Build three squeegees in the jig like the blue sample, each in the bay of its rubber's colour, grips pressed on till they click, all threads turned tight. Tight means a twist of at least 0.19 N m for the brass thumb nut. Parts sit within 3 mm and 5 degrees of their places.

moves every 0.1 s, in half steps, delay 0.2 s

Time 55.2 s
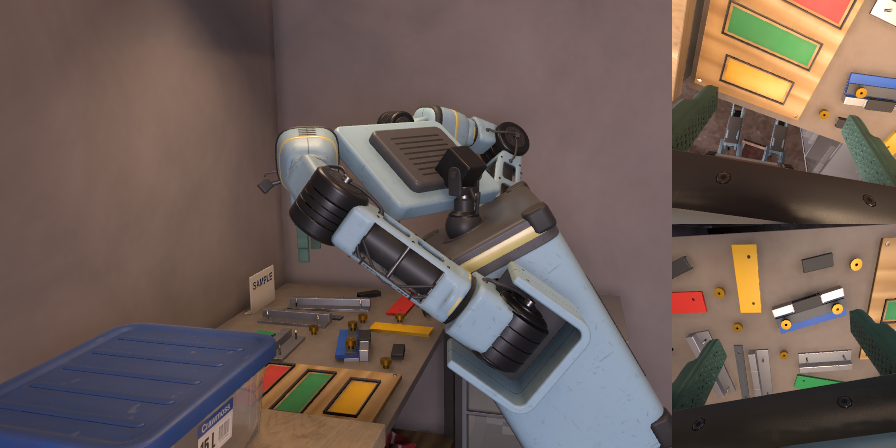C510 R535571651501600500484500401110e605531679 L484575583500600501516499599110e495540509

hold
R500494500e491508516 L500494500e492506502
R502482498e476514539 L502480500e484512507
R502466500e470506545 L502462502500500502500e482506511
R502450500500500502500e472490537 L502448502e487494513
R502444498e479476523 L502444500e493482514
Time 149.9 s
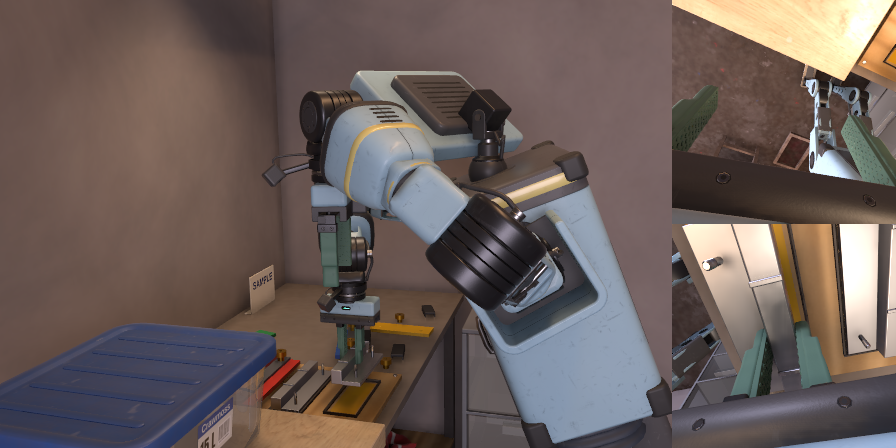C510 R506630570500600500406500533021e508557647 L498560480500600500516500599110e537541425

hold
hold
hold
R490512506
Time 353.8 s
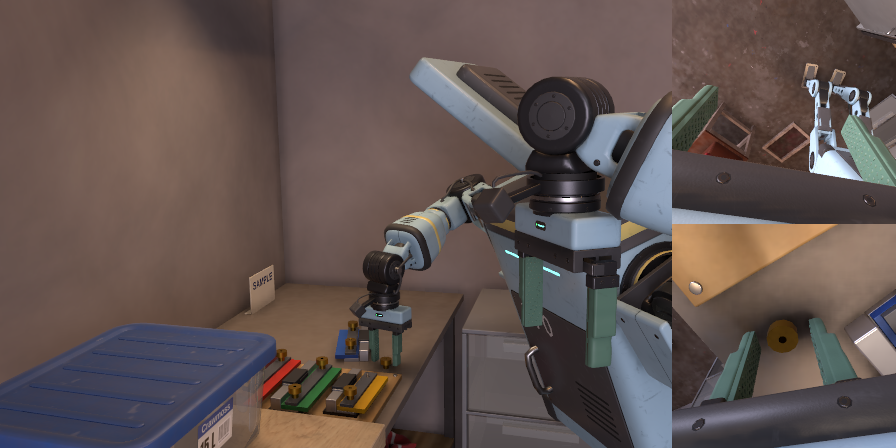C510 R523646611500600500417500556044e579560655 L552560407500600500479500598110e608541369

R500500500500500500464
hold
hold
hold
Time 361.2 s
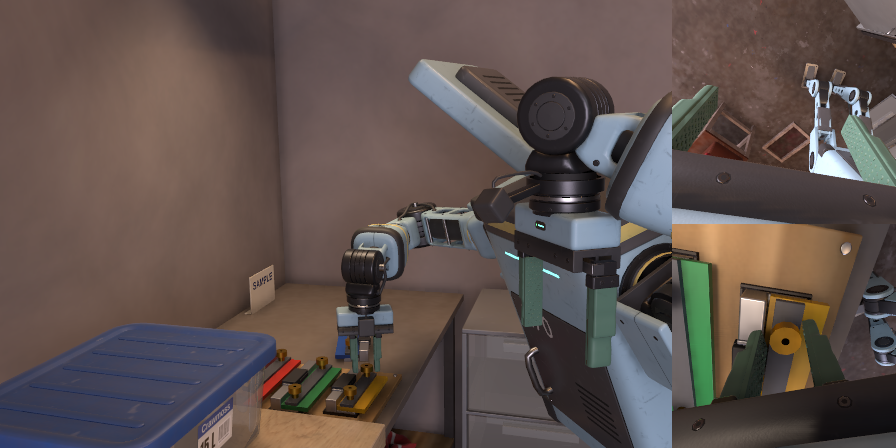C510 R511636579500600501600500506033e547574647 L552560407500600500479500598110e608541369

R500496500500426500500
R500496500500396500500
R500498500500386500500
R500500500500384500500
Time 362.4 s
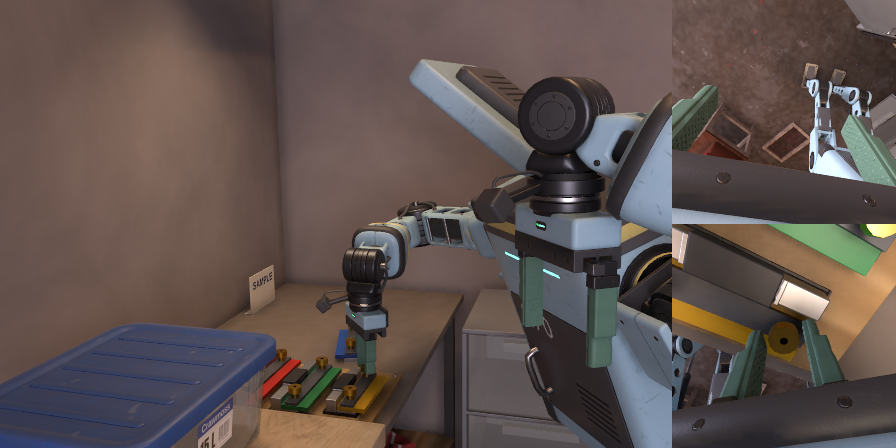C510 R511636578499600500448499586033e548574647 L552560407500600500479500598110e608541369

R500500500502386498500
R500500498500386498500e498494500
R500500500500386498500
R500500500500386500500
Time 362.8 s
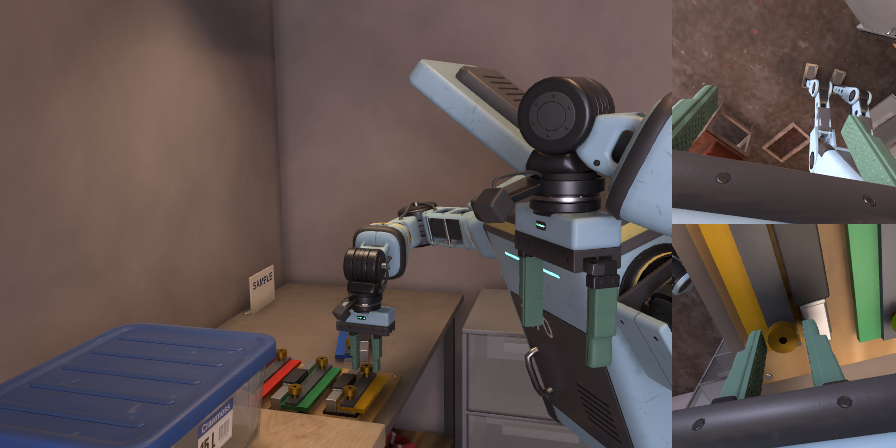C510 R511636578499600501402499519033e547573647 L552560407500600500479500598110e608541369

R500502500500388500500
R500500500500386500500
R500500500500384498500
R500500500500386498500
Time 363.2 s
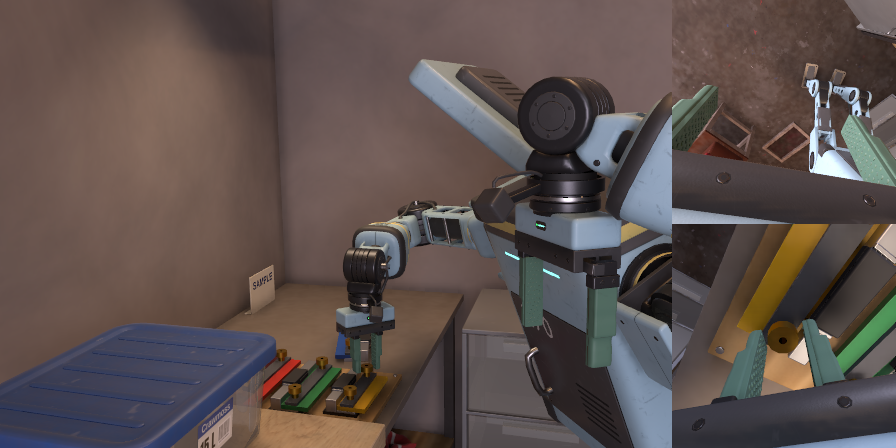C510 R511636578499600500421499439033e548573647 L552560407500600500479500598110e608541369

R500500500500388500500
R500500500500386500500e498494498
R500500500502386500500
R500500500502386500500
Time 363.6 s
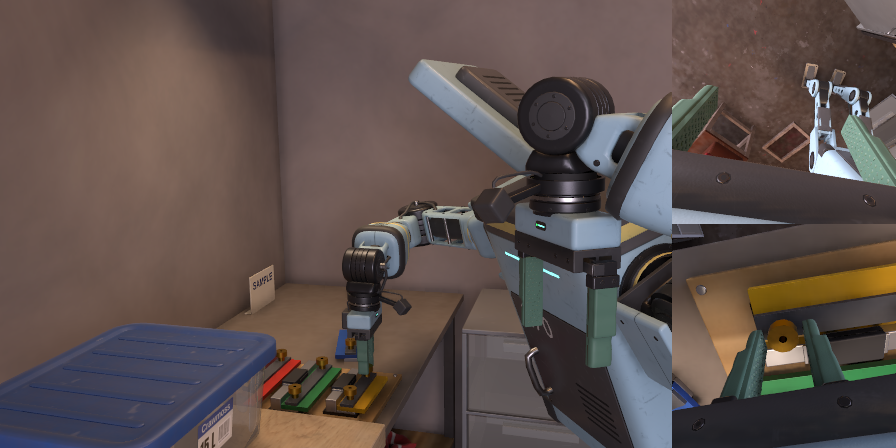C510 R511636578499600499494499400033e548573647 L552560407500600500479500598110e608541369

R502502500502386498500
R500500500500416498500
R500502500500460500484
R500502500500490500500
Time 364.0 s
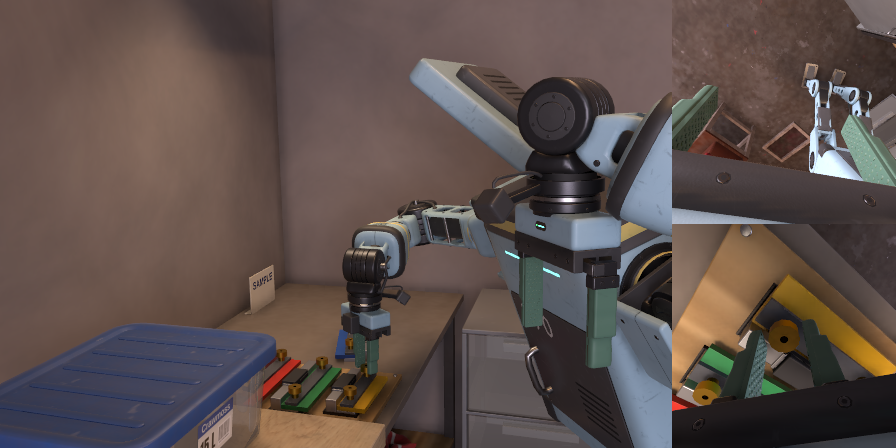C510 R511636578500600500569500427033e547573647 L552560407500600500479500598110e608541369

hold
hold
hold
R500500500500530500500
R500500500500576500500
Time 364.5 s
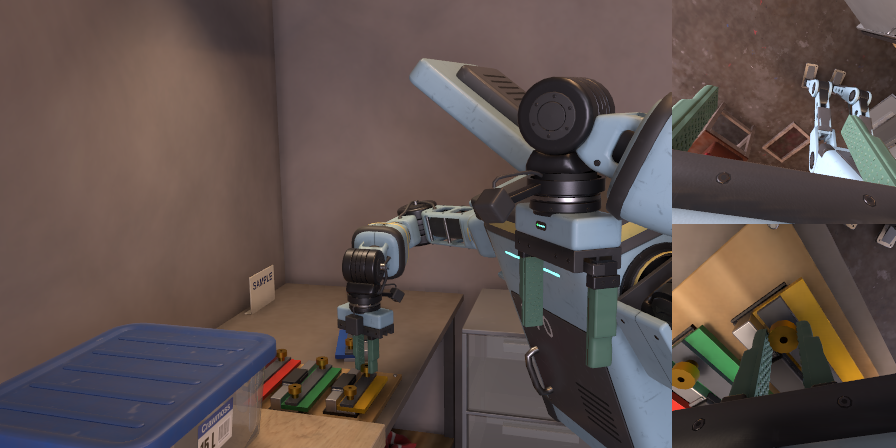C510 R511636578500600500575500434023e547573647 L552560407500600500479500598110e608541369

R500500500500606500500
R500500500500612502500
R500500500500614502500e500496500
R500500500500614502500
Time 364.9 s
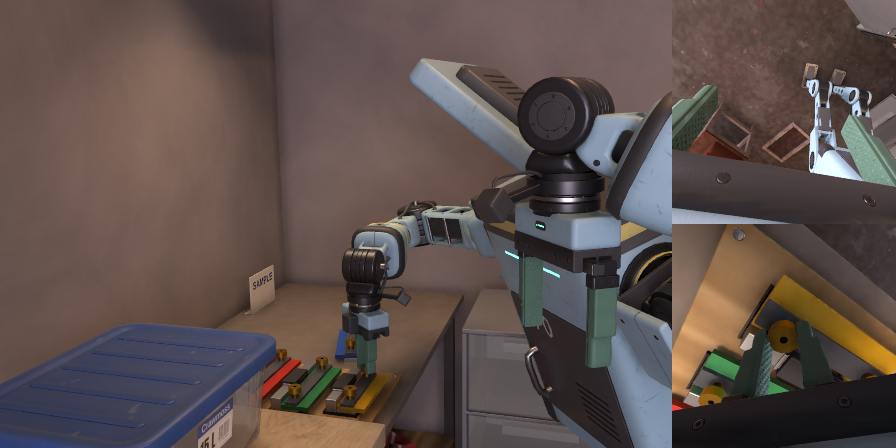C510 R511636578500600500528500404023e548573647 L552560407500600500479500598110e608541369

R500500500498616500500
R500500500500616502500
R498500500500616502500
R498500500500614502500
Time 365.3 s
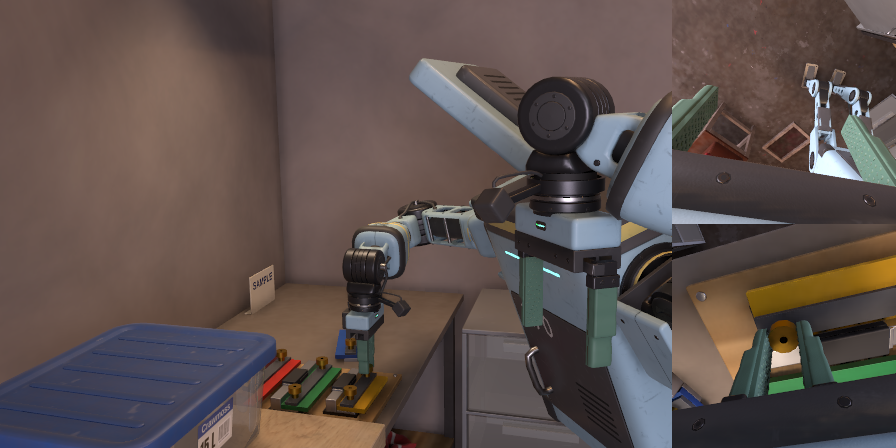C510 R511636578500600500446500416023e548573647 L552560407500600500479500598110e608541369

R498500500500614502500
R498500500500614502500e500494502
R498500500500614502500
R498500500500614502500
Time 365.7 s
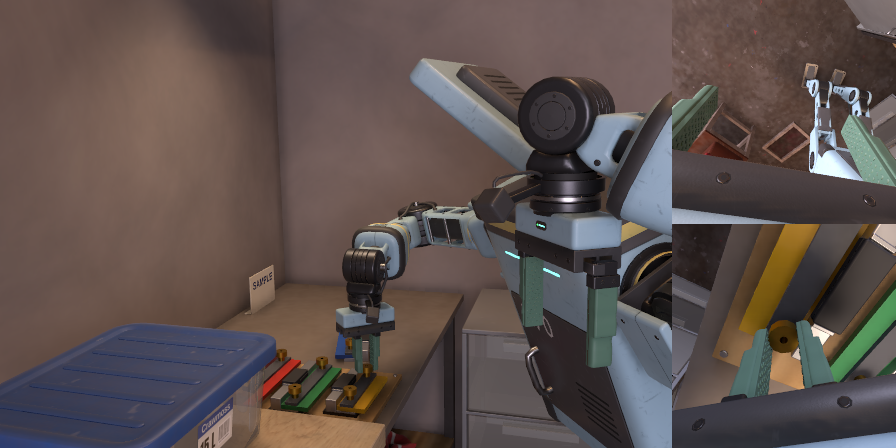C510 R511636578500600500401500484023e548573647 L552560407500600500479500598110e608541369

R498500500500614504500
R498500500502614504500
R498500500502614502500
R498500500500616502500
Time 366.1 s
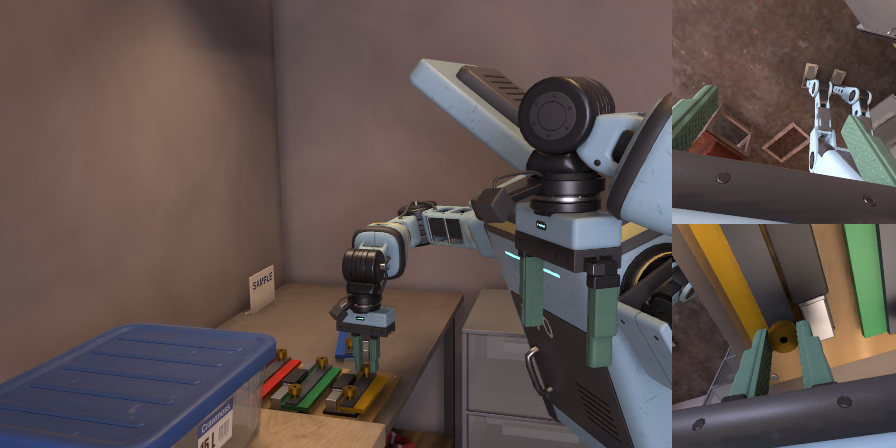C510 R511636578500600500422500563023e548574647 L552560407500600500479500598110e608541369

R498500500500614502500
R498500500502614502500
R496500502502614502500e498498500
R496500502502614502500
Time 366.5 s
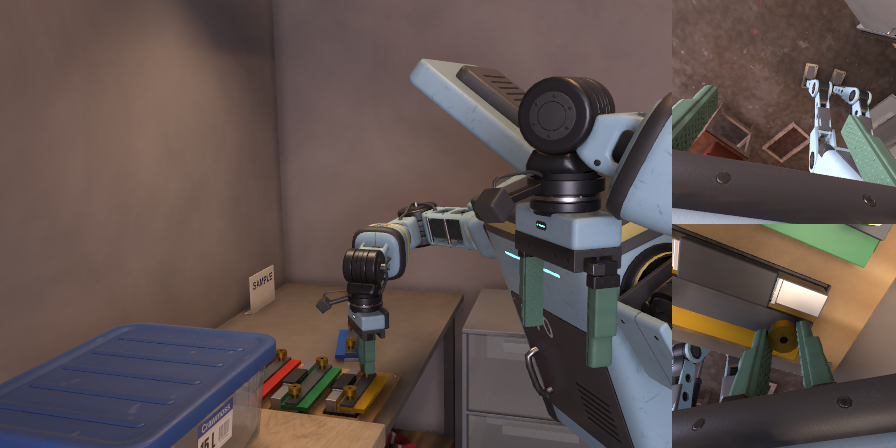C510 R511636578500600500496500600023e547574647 L552560407500600500479500598110e608541369

R498500502502614502500
R498500502502616502500
R498500502500614502500
R498500502500614502500
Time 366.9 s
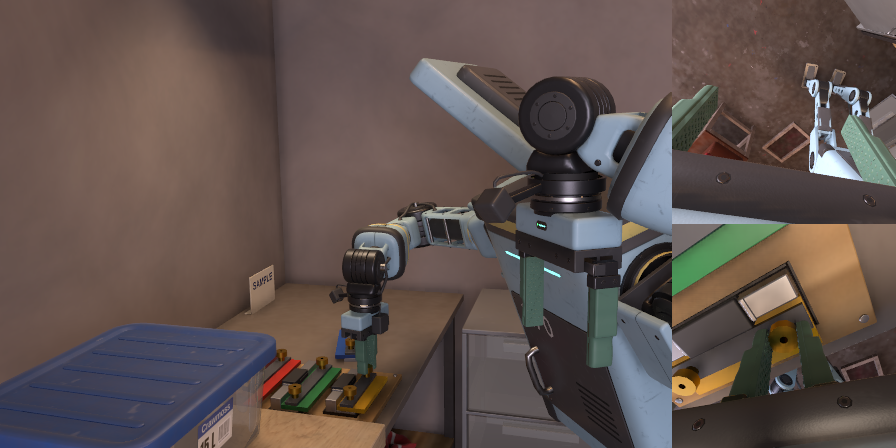C510 R511636578500600500572500569023e547574647 L552560407500600500479500598110e608541369

R498500502502584502500
R498500502502540500500
hold
hold
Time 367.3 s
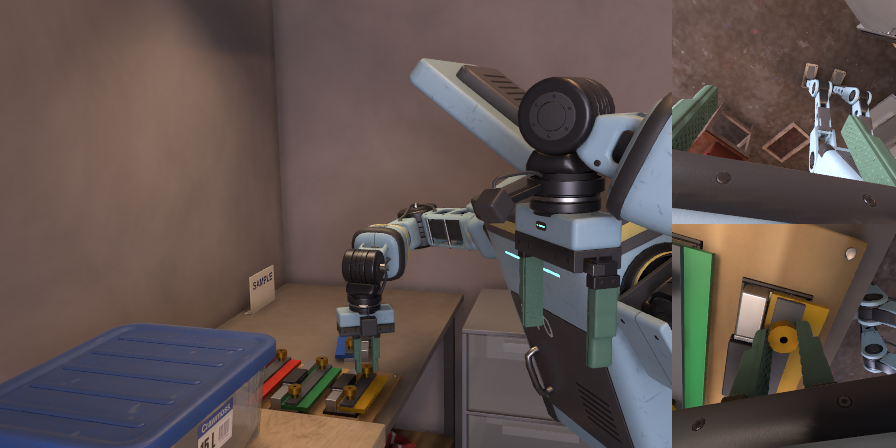C510 R511636578500600500600500508023e547575647 L552560407500600500479500598110e608541369

R498500502500500502510
hold
hold
hold
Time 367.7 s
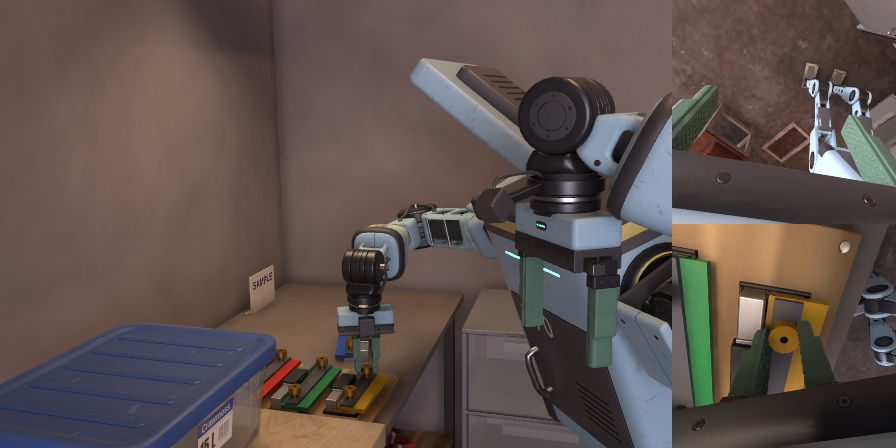C510 R511636578500600500600500506033e548575647 L552560407500600500479500598110e608541369

R502500500500488498500
R502500500500448498500e498492500
R500498500502408500500
R500498500500390500500
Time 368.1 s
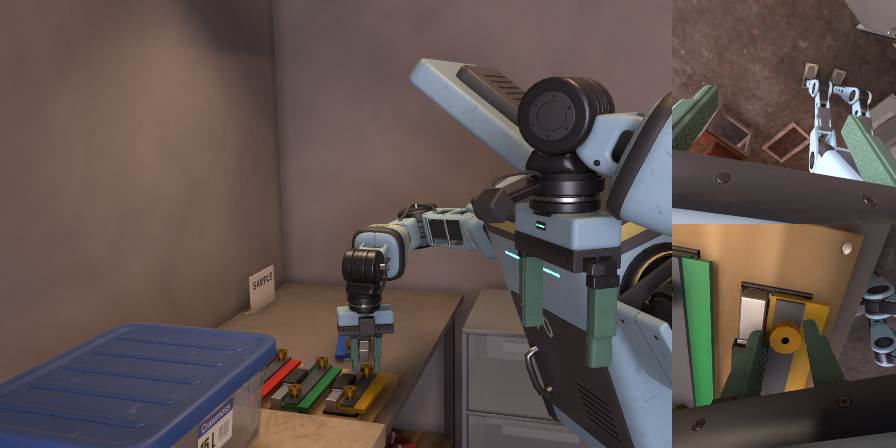C510 R511636578500600500599500514033e547574647 L552560407500600500479500598110e608541369

R500500500500386498500
R500500502500386500500
R500500500500384500500
R500500500500386500500
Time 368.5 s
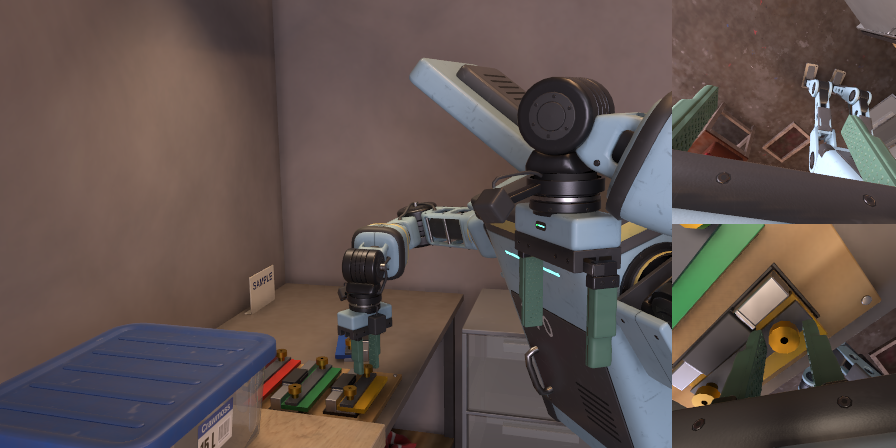C510 R511636578500600501559500581033e547574647 L552560407500600500479500598110e608541369

R500500500500386500500
R500500500502386500500
R500500500502386500500e498494500
R500500500500386498500
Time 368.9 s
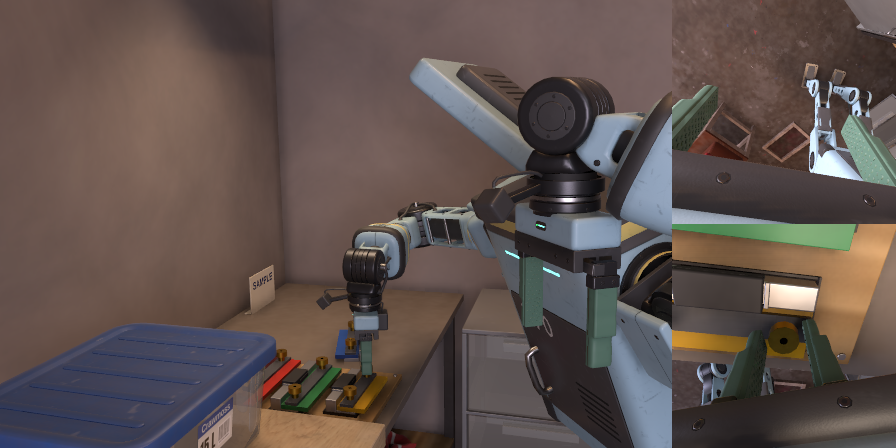C510 R511636578499600500478499598033e548574647 L552560407500600500479500598110e608541369

R500500500500386498500
R500500500500386498500
R500500500500386500500
R498500500500386500500
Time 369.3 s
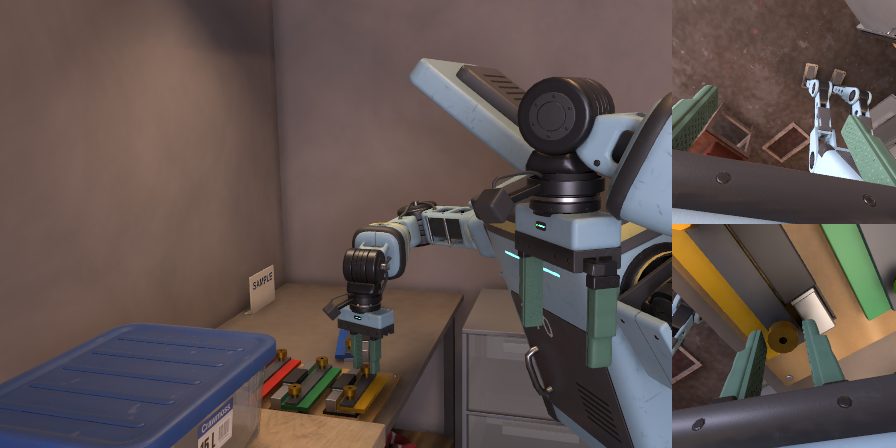C510 R511636578499600501412499548033e547574647 L552560407500600500479500598110e608541369

R500500500500386500500
R500500500500386498500
R500500500500388498500
R500500500500386500500e500496500
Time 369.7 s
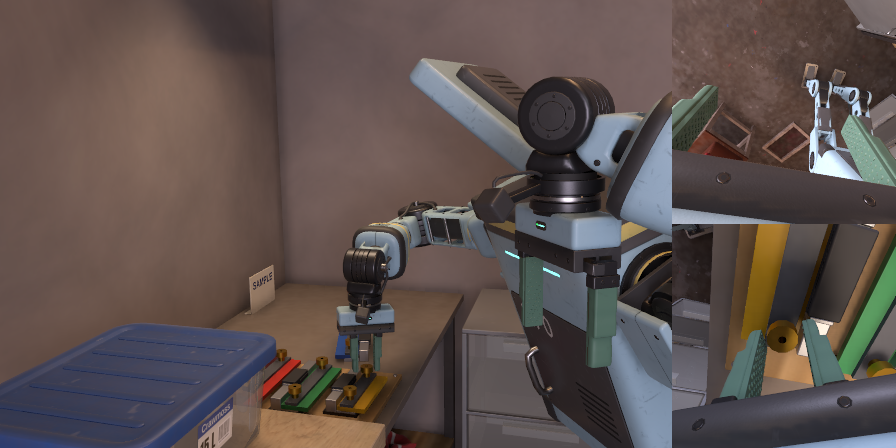C510 R511636578499600500406499466033e548574647 L552560407500600500479500598110e608541369

R500500500500386500500
R500500500502386500500
R500500500502384498500
R500500498500384498500
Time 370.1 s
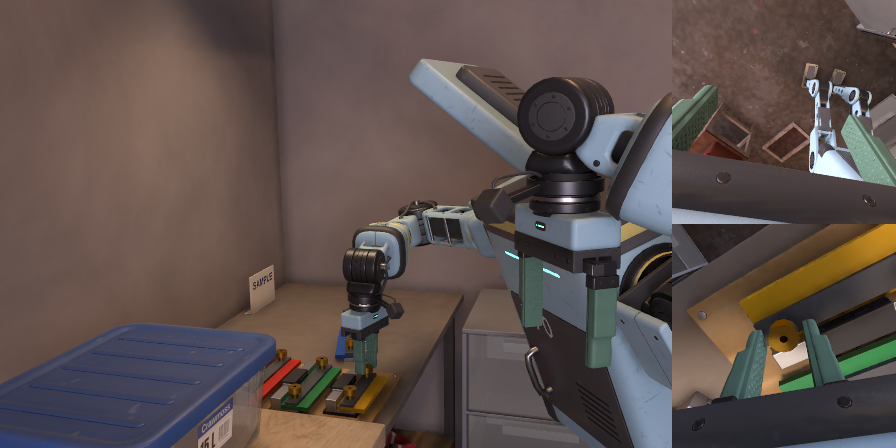C510 R511636578499600500462499407033e548573647 L552560407500600500479500598110e608541369

R500500500500386498500e498492500
R500500500500386500500
R500500500500398500500
R502502500500438500500
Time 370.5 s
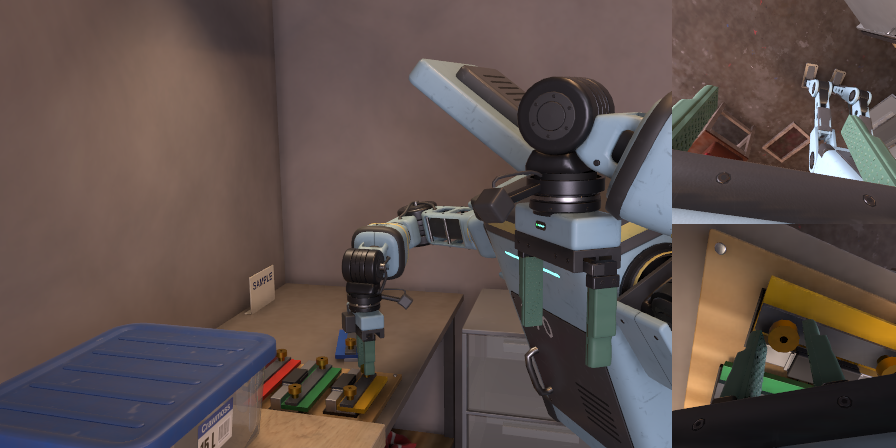C510 R511636578500600500545500411033e547572647 L552560407500600500479500598110e608541369

R500500500500478500484
hold
hold
hold
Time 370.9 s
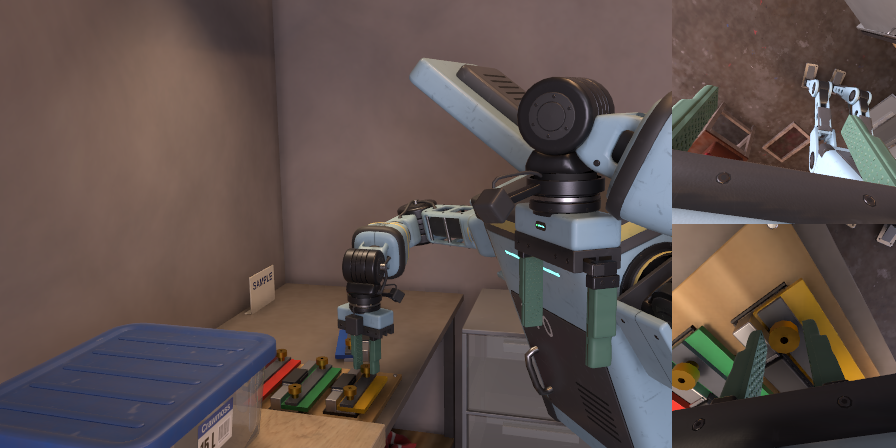C510 R511636578500600500575500434024e547573647 L552560407500600500479500598110e608541369

R500500500500512500500
R500500500500552500500
R500500500500592500500
R500500500500610500500
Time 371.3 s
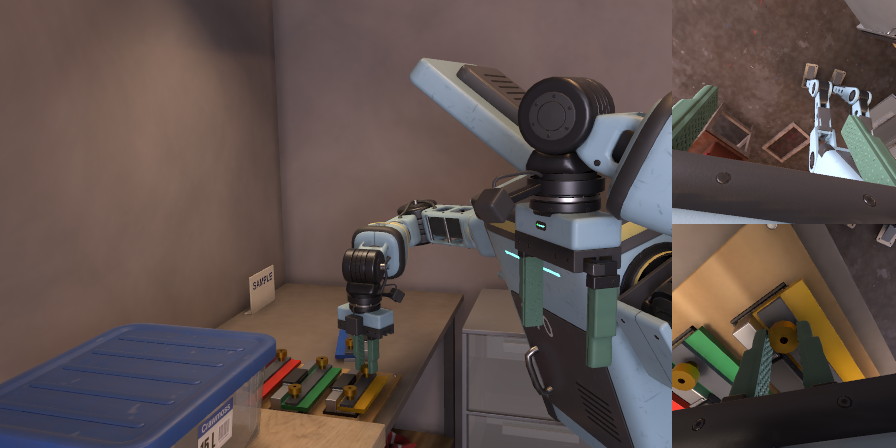C510 R511636578500600500570500428023e547573647 L552560407500600500479500598110e608541369

R500502500500614500500
R500502500500616502500
R500502500500614502500
R498502500500614502500
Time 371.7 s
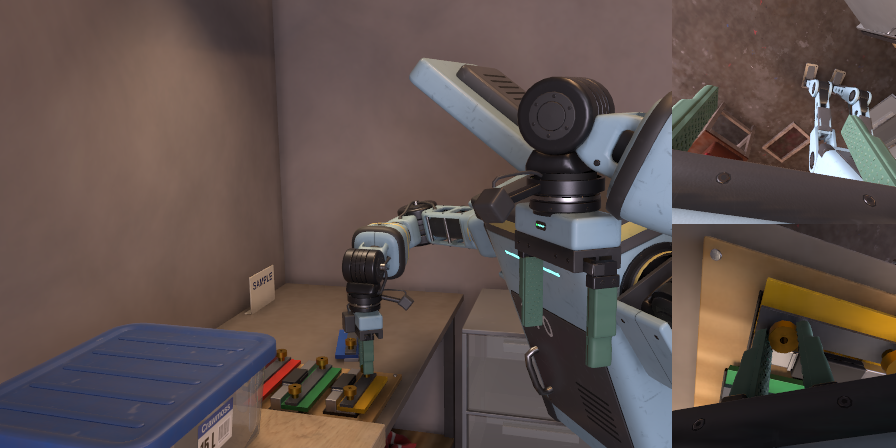C510 R511636578500600500497500400023e548573647 L552560407500600500479500598110e608541369

R498502500500614500500e498494502
R498502500500616502500
R498502500500614502500
R498502500500612502500
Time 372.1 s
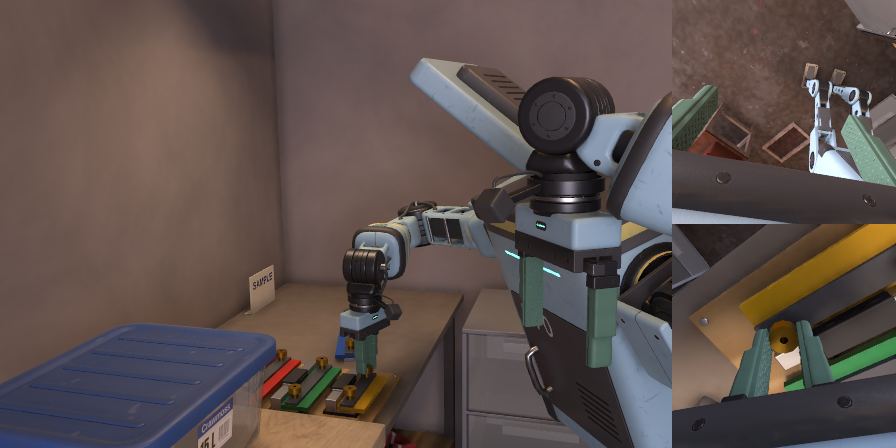C510 R511636578499600500423500437023e547573647 L552560407500600500479500598110e608542369

R498502500500616502500
R498502500500616502500
R498502500500614502500
R498502500500614502500
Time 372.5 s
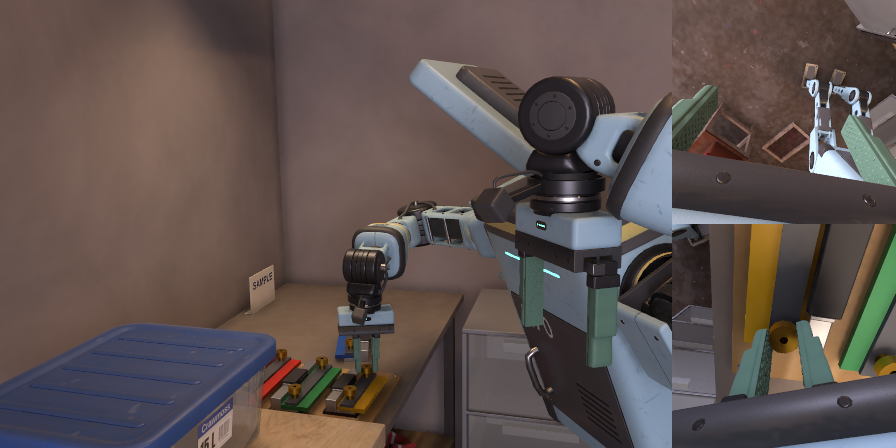C510 R511636578500600500401500516023e547574647 L552560407500600500479500598110e608541369

R498502500500614502500
R498502500502614504500
R498502500502614504500e498496500
R498502502500614502500
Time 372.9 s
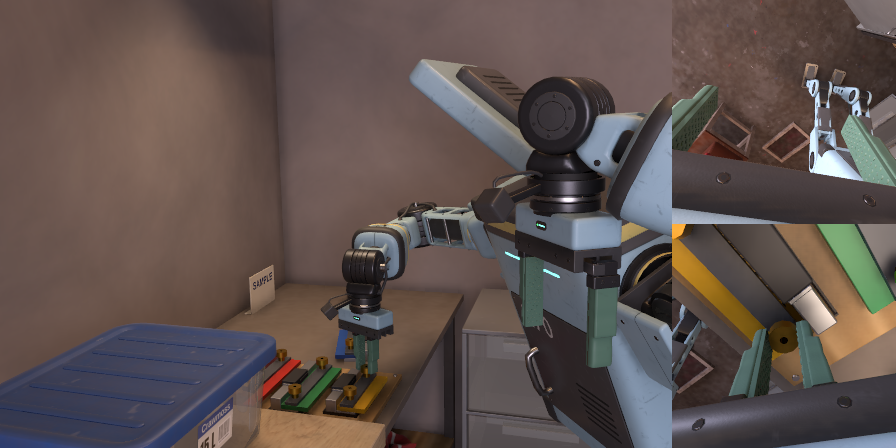C510 R511636578500600500446500584023e547574647 L552560407500600500479500598110e608541369

R498502502500616502500
R498502502500614502500
R498502502500614502500
R498502502500614502500
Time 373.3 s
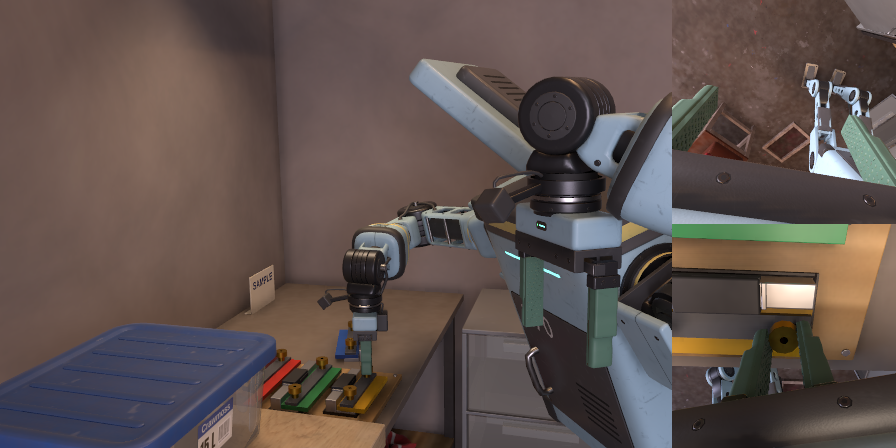C510 R511636578500600501528500596023e547574647 L552560407500600500479500598110e608541369

R498502502500616502500
R498502502500614502500
R498502502500602502500
R498502502500564500500
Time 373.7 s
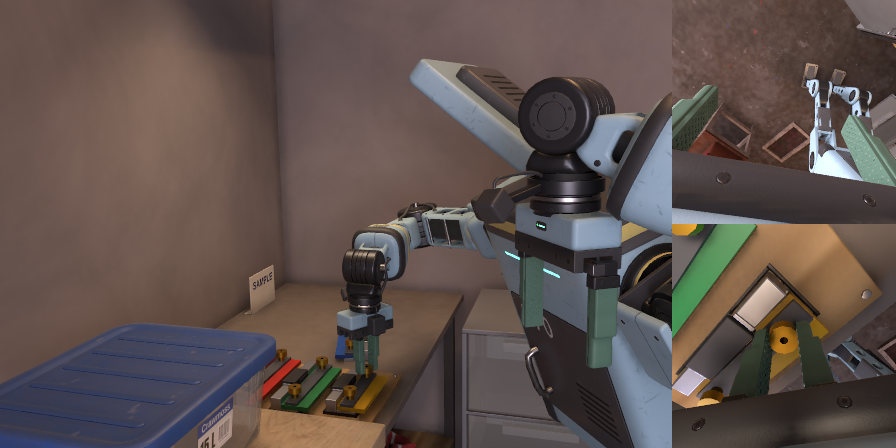C510 R511636578500600500590500543023e548575647 L552560407500600500479500598110e608541369

hold
hold
R498500502500500500510
hold
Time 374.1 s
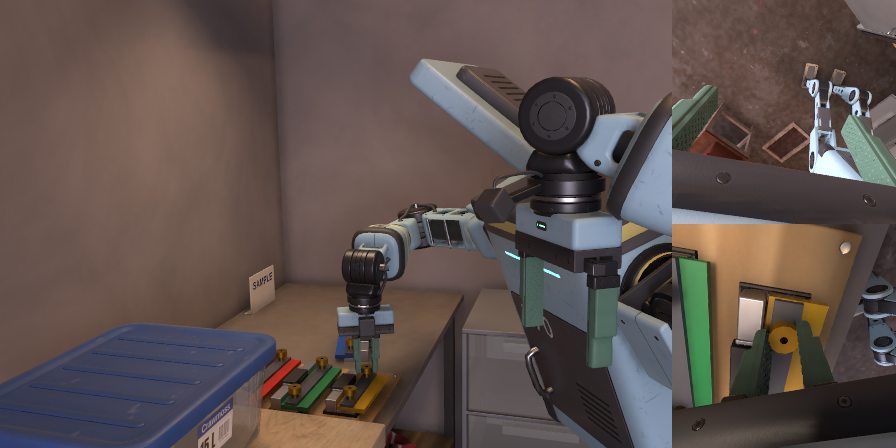C510 R511636578500600500600500506023e548575647 L552560407500600500479500598110e608541369

hold
hold
hold
R502500500502472500500e498490502
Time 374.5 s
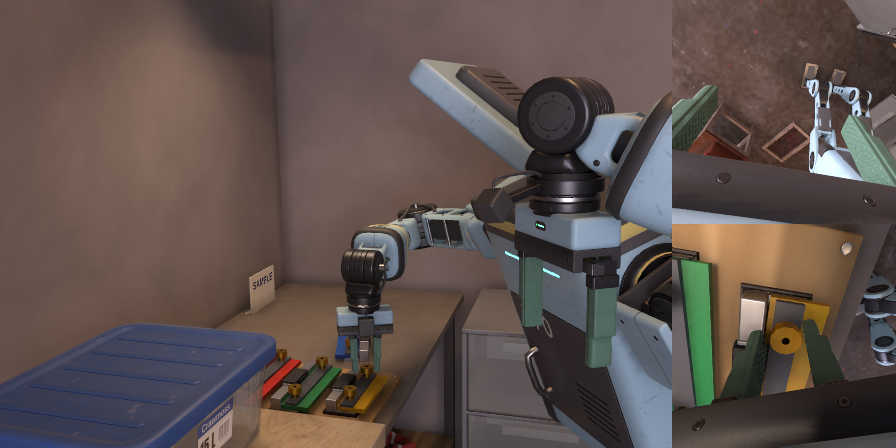C510 R511636578500600500600500506033e548575647 L552560407500600500479500598110e608541369

R502500500502430500500
R500498500500402500500
R500500498500394498500
R500500500500394500500
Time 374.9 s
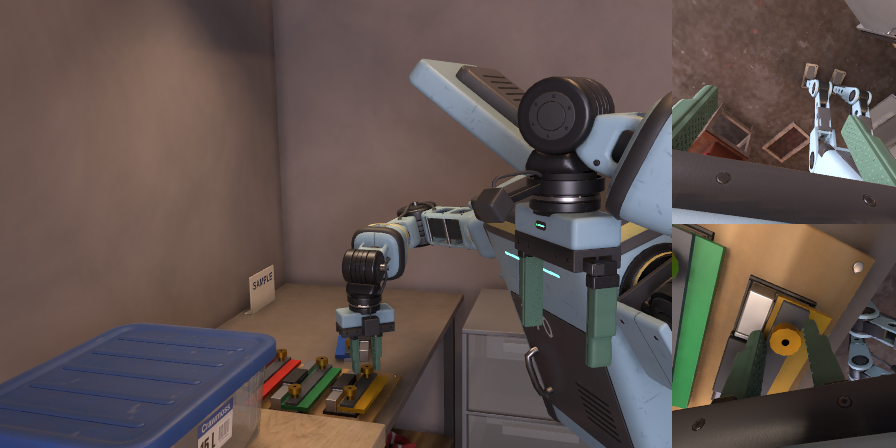C510 R511636579500600501588500547033e547574647 L552560407500600500479500598110e608541369

R500500500500394500500
R500500500500396500500
R500500500500394498500
R500500500500394498500
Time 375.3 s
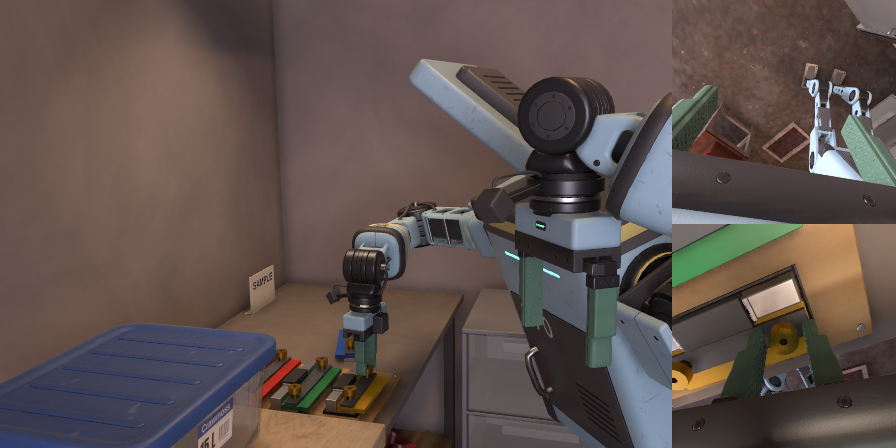C510 R511636578499600501529500596033e547574647 L552560407500600500479500598110e608541369

R500500500500394500500
R500500500500396500500
R498500500500394500500
R498500500500394500500e498494498
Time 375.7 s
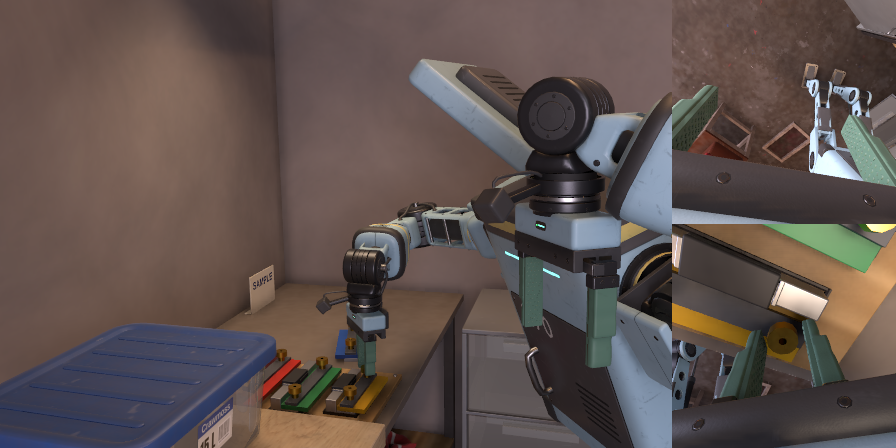C510 R511636578499600501453499588033e548574647 L552560407500600500479500598110e608541369

R500500500500394500500
R500498500500394500500
R502500500502394498500
R500500500502422498500
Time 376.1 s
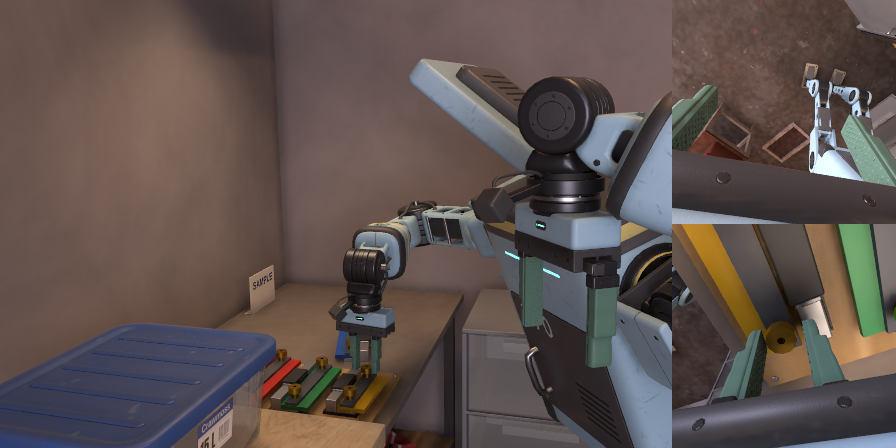C510 R511636578499600500404499529033e548573647 L552560407500600500479500598110e608541369

R500502500500464500484
R500502500
hold
hold
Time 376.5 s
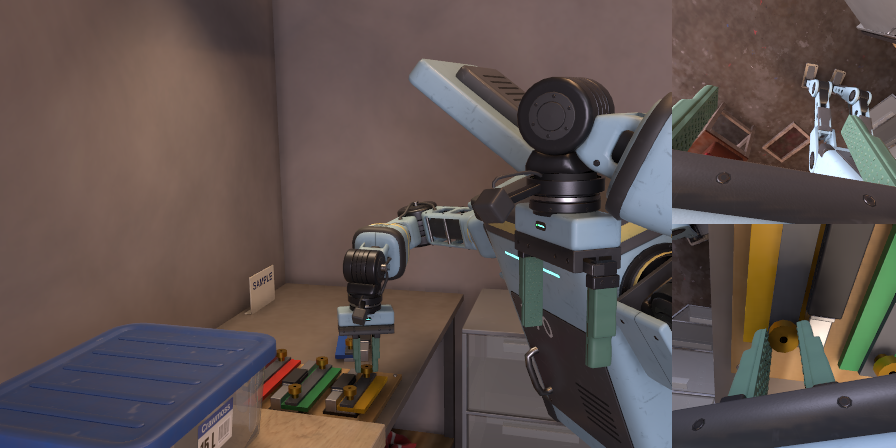C510 R511636578499600500400499494023e548574647 L552560407500600500479500598110e608541369

hold
R498500500500528500500
R498500500500572500500
R498502500500602502500
R498502500500610502500
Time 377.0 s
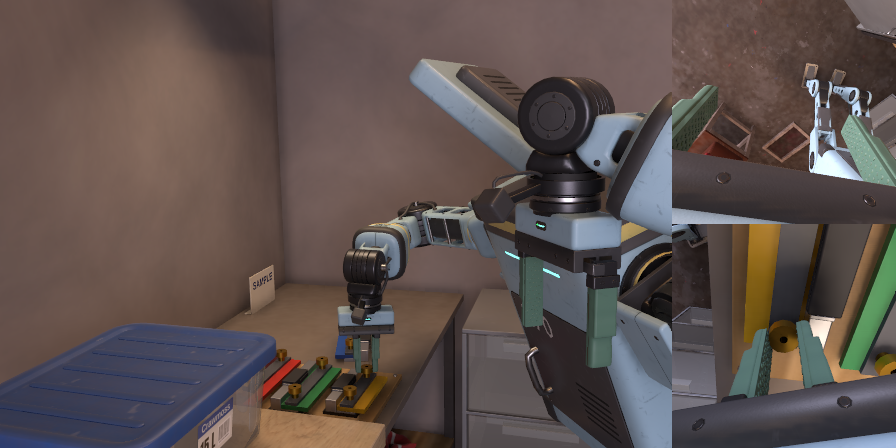C510 R511636578499600500400499509023e547574647 L552560407500600500479500598110e608541369

R498502500500612502500e498494500
R498502500500612502500
R498502500500612502500
R498502502500610502500
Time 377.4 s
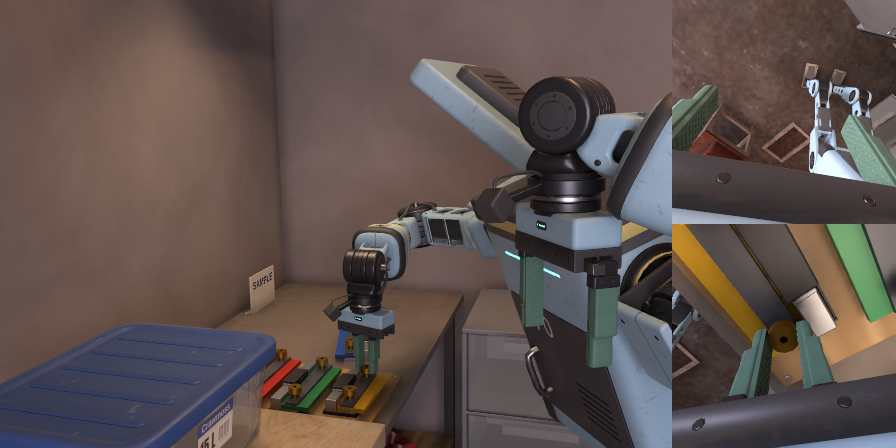C510 R511636578500600501437499578023e547573647 L552560407500600500479500598110e608541369

R498502502500610502500
R498502502502612502500
R498502502502612502500
R498502502502612502500
